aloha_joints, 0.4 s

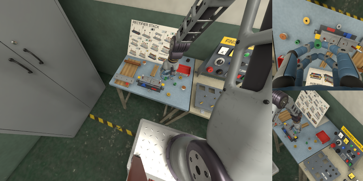R joints -17 38 119 -1 23 -86, 654 137 959, 1 -1 -100, -25 97 -1, 15, tips 18 -14 146, 18 17 146, -18 6 143, -18 -6 143. Torso joints 548. Camera 186 210 1502, 46 15 -88, 31 -95 0
[-0.296, 0.660, 2.073, -0.024, 0.404, -1.507, 0.12, 0.018, -0.014, 0.146, 0.018, 0.017, 0.146, -0.018, 0.006, 0.143, -0.018, -0.006, 0.143, 0.548]

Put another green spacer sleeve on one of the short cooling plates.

[-0.342, 0.674, 2.045, -0.012, 0.421, -1.170, 0.00, 0.018, -0.003, 0.141, 0.018, -0.001, 0.139, -0.018, 0.000, 0.140, -0.018, -0.001, 0.140, 0.548]
